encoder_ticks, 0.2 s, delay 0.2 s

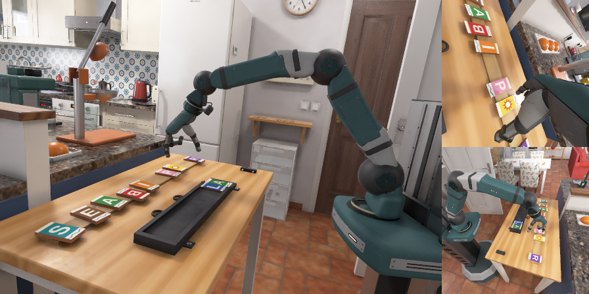R joints 13 28 80 48 -26, 645 -133 81, -23 -22 -95, 96 14 -26, 61, tips 15 -5 124, 15 98 125, 6 43 74. Torso joints 480. Camera 512 761 308, 1 -98 -22, -99 -3 10
2193,2365,2961,2596,1756,61,15,-5,124,15,98,125,6,43,74,480

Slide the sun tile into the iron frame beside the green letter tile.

2224,2338,3070,2369,2061,61,15,-5,124,15,98,125,6,44,73,480
